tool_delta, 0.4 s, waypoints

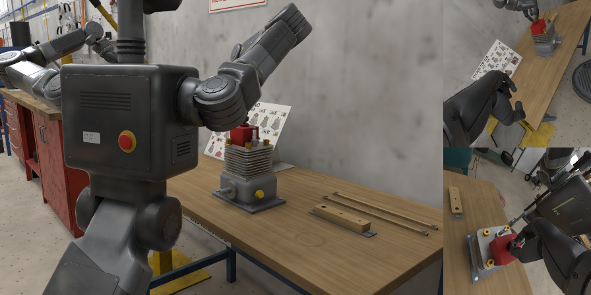R 71 201 1189, -1 100 -1, -15 -1 -99, 2, tips 17 35 124, 16 60 125, 6 45 62, -10 43 56, -22 42 50. L -363 120 1397, 0 100 0, -100 -1 -7, 12, tips 17 -28 106, 17 -67 108, 6 -43 74, -10 -40 66, -21 -39 59. Base. Camera 1233, 0 24 97, 100 1 0

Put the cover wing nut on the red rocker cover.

R500500484500501489498t499500500i500499500m500500500r500500500l500500500 L500500500500500500501t500500500i500501500m500500500r500500499l500500500 B500500500
